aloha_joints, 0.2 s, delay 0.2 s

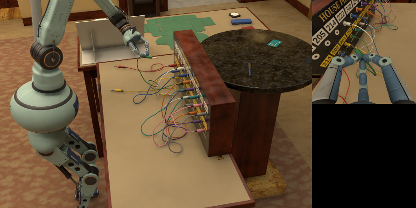R joints -28 16 123 -73 63 -89, 441 10 208, 42 -70 -57, -84 -7 -53, 6, tips 0 -15 146, 8 1 145, -8 1 145. Torso joints 278. Base. Camera 234 -1628 1085, 12 80 -58, 98 -18 -4
[-0.492, 0.274, 2.144, -1.275, 1.103, -1.556, 0.04, 0.000, -0.015, 0.146, 0.008, 0.001, 0.145, -0.008, 0.001, 0.145, 0.278, 0.000, 0.000, 0.000]

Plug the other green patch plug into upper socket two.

[-0.369, 0.297, 2.202, -1.752, 0.886, -1.570, 0.00, 0.000, -0.014, 0.146, -0.005, -0.002, 0.137, 0.006, -0.002, 0.137, 0.278, 0.000, 0.000, 0.000]
